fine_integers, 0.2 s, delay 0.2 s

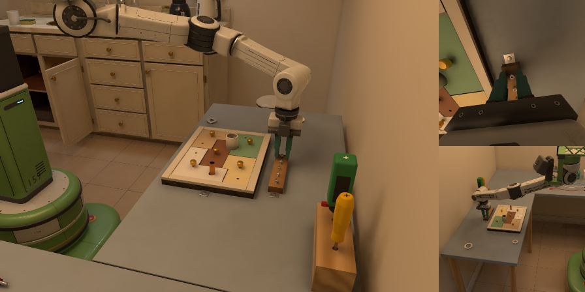R 952 30 39, -1 0 -100, 100 1 -1, 22. Base. Camera 1011 -892 560, -24 84 -48, 96 27 0
95241,3041,3868,-22072,-22285,39,2192,0,0,0

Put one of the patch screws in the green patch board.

95256,3038,3799,-22072,-22278,47,0,0,3,0
